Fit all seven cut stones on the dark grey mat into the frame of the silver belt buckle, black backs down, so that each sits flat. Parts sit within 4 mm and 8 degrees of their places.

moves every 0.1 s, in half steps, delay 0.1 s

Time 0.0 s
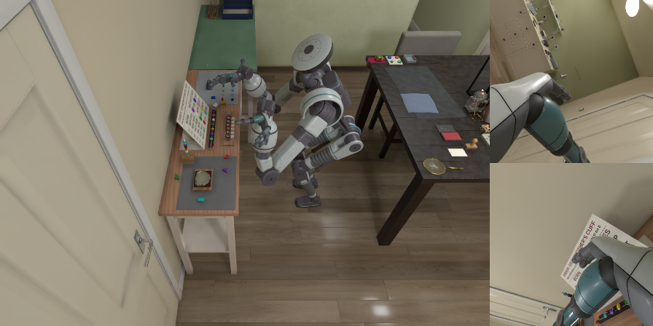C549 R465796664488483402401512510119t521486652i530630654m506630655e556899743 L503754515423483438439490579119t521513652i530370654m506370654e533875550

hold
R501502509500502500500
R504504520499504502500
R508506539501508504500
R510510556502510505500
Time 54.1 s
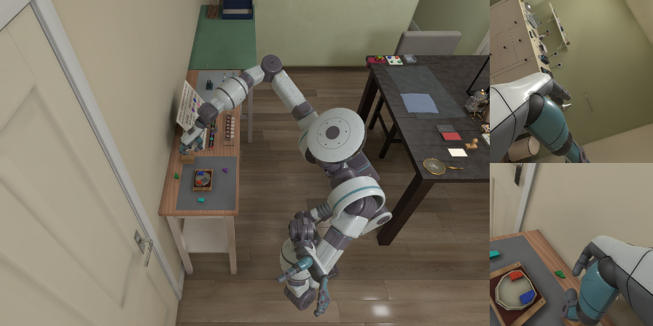C549 R428821544497600498410496456015t524533633i526584635m509554593e534750635 L542754334441483421422490561119t521513652i530370654m506370654e562875375

R465524479502500501500t500501500i500499500m500501500
R456542474504502501500t500503499i500498499m500500499
R450564468509502503500t500499501i500501501m500500501
R445578464514502507500
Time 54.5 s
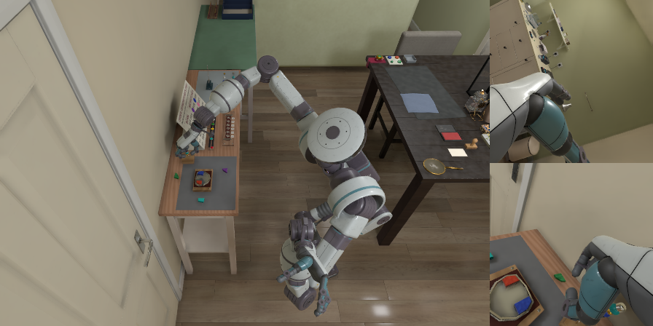C549 R420827540497600500410497457012t524535632i526581634m509554592e525747626 L542754334441483421422490561119t521513652i530370654m506370654e562874375

R449584465519502511500e432488421
R456584468519504511500e437496425
R467576478514502509500
R477564486
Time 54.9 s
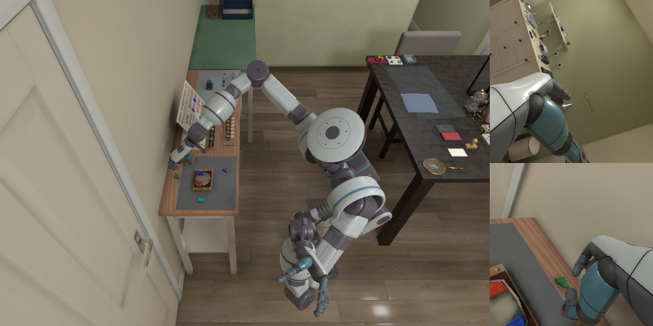C549 R410845533492599513409498458014t524534633i526583635m509554593e512746611 L542754334441483421422490561119t521513652i530370654m506370654e562874375

R489546496501500503500
R496532499
R498514499
hold
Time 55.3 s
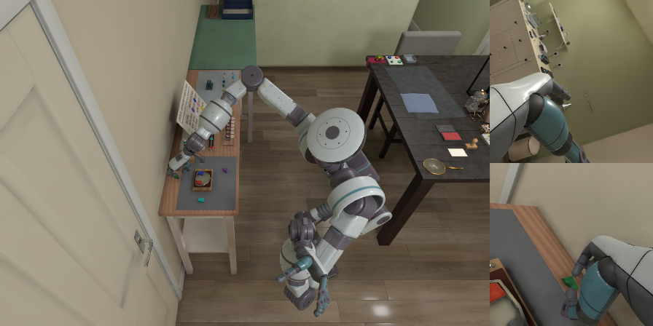C549 R408853532490598515409497458014t524534633i526583635m509554593e509749609 L542754334441483421422490561119t521513652i530370654m506370654e562875375

R500500500
hold
hold
R497502501500502500500
R495506502
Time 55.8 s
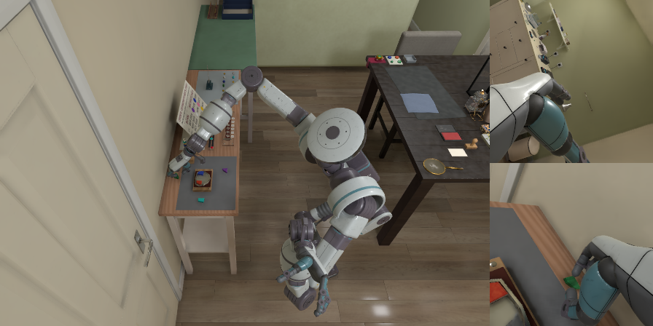C549 R408854532490598514409497458014t524534633i526583635m509554593e509749609 L542754334441483421422490561119t521513652i530370654m506370654e562875375

R495508502500502500500
R494508504498502499500
R494506504
R495508502499502502500
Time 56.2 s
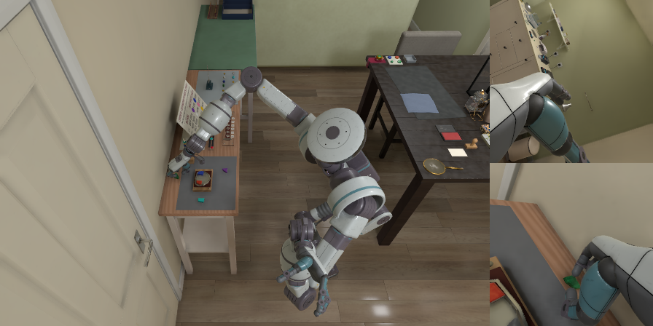C549 R407855533491599514409497460014t524534633i526583635m509554593e508750609 L542754334441483421422490561119t521513652i530370654m506370654e562875375

R496506501
R496506501500502500500
R496504501
R497504501
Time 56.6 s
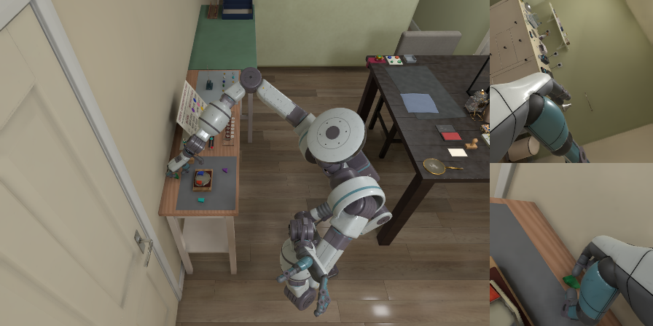C549 R406856533490599514408496461014t524534633i526583635m509554593e508751608 L542754334441483421422490561119t521513652i530370654m506370654e562875375

R497504501
R495504502
R495504502
R496504501
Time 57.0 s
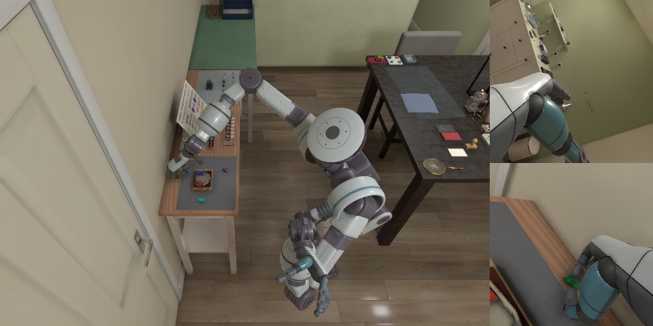C549 R405857533490599514408496461014t524534633i526582635m509554593e507751608 L542754334441483421422490561119t521513652i530370654m506370654e562875375

R496506501
R500500500
hold
hold
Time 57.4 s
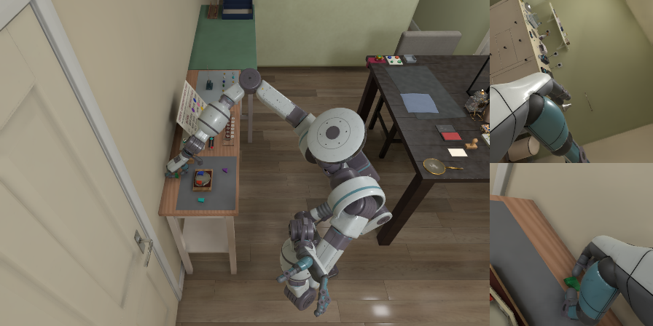C549 R405857533490599514408496461014t524534633i526583635m509554593e507751608 L542754334441483421422490561119t521513652i530370654m506370654e562875375

hold
R500500500
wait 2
R500496500
R498492499
R491494495
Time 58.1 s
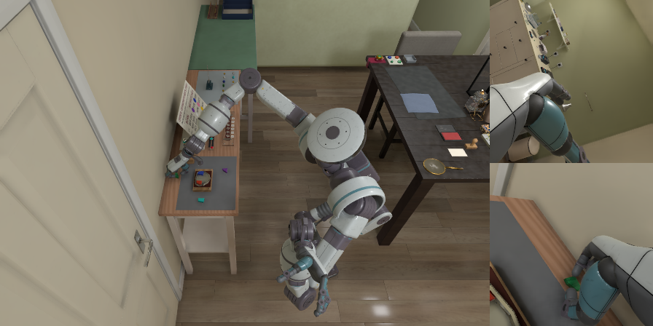C549 R405857533490599514408496461014t524534633i526583635m509554593e507751608 L542754334441483421422490561119t521513652i530370654m506370654e562875375

R484498492
R486510493
R492518497t500502500i500498500
R497516501t500505500i500495500
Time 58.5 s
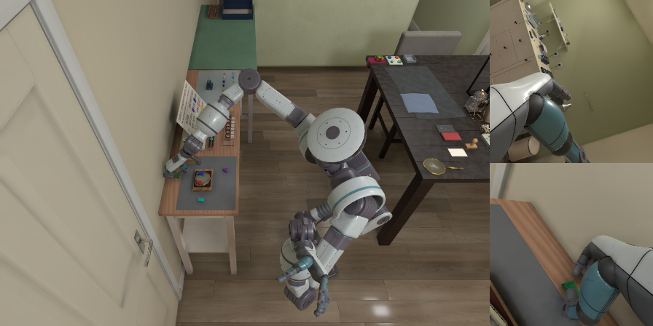C549 R402857532491599514408497461014t524534633i526583635m509554593e505751605 L542754334441483421422490561119t521513652i530370654m506370654e562875375

hold
Ri501495500
Ri501495500
Rt500499499i500497499m500500499
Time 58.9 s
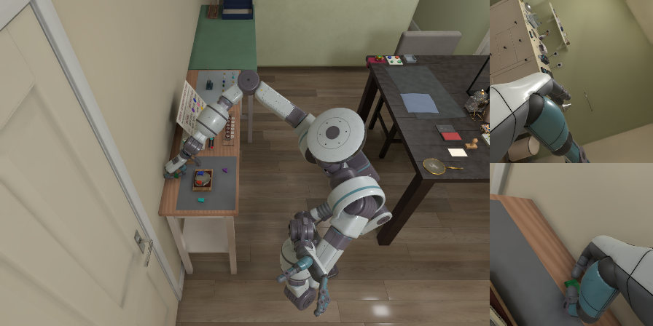C549 R402859532490599514408496461008t524538634i526578636m509554593e505752605 L542754334441483421422490561119t521513652i530370654m506370654e562875375

Rt501503497i501495497m500500496
Rt501507496i501493496
Rm500500496
Rt500510497i501492497m500500496
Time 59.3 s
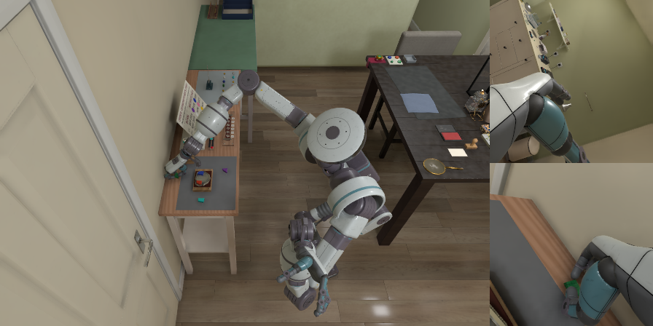C549 R402859532490599514408496461008t524537633i526577635m509554589e505752605 L542754334441483421422490561119t521513652i530370654m506370654e562875375

Rm500500496
Ri502491496m500500496
Rm500500496
R500498500
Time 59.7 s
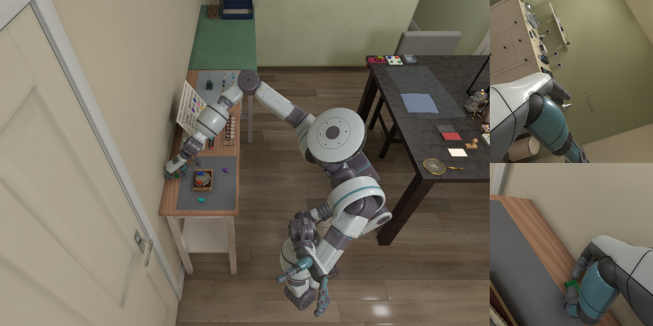C549 R402859532490599514408496461008t524537633i527577636m509554584e505752605 L542754334441483421422490561119t521513652i530370654m506370654e562875375

R501488498m500500496
R503476499
R510460497499508502500
R517448495499520502500t502509496m500502498
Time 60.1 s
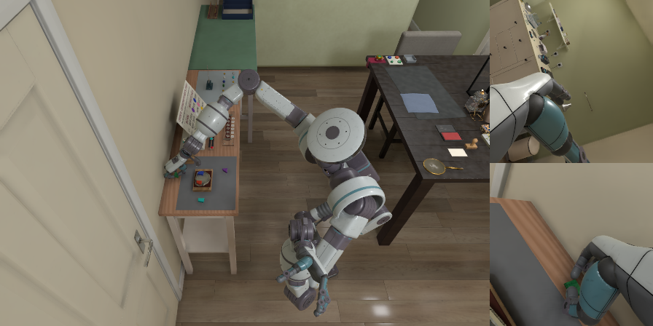C549 R402856532490599514408496461008t524537634i527577636m509554580e507750606 L542754334441483421422490561119t521513652i530370654m506370654e562875375

R527444490497534503500e516472501
R536448487496542501500e513490511
R544456488490548499500e511496512
R548464489485552499500
